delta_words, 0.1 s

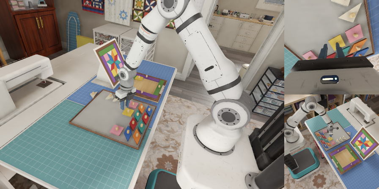R -27 594 673, 0 100 1, 70 0 72, 28. Base. Camera 662, 7 59 80, 99 -12 0

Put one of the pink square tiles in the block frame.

R left 10 down 2 near 52 tipaway 0 B500500500
